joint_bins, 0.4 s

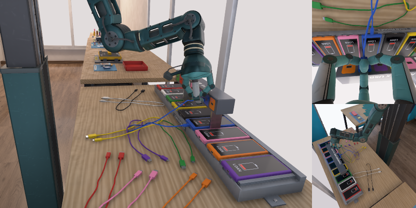R joints 35 17 94 -28 -97 -92, 433 -271 148, 32 4 -95, 54 81 21, 15, tips 0 -16 136, 16 9 136, 11 -7 121. Torso joints 825. Base. Camera 61 -925 412, 29 89 -36, 95 -29 4

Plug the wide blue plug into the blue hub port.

127 129 126 128 129 129 1 128 129 127 127 128 126 127 129 130 128 128 128 128
